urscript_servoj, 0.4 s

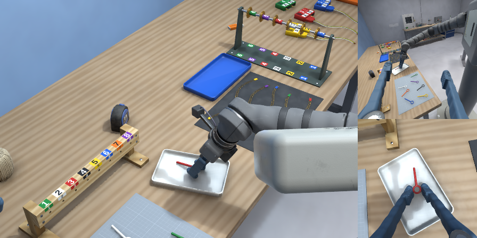R joints 74 19 -91 72 -127 64 -2, 677 -8 825, 32 30 -90, 67 -74 0, 20. L joints -11 38 63 123 -92 126 -100, 280 375 1149, 37 -90 -21, -91 -30 -30, 124. Camera -155 219 1722, 75 -16 -64, -21 -98 0
servoj([1.2873, 0.3264, -1.5856, 1.2564, -2.2119, 1.1094, -0.0427]) # right
rq_move(214) # right
servoj([-0.2002, 0.6716, 1.1008, 2.1492, -1.5979, 2.1970, -1.7402]) # left
rq_move(0) # left

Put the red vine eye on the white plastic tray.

servoj([1.2907, 0.3230, -1.5893, 1.2530, -2.2117, 1.1153, -0.0434]) # right
rq_move(172) # right
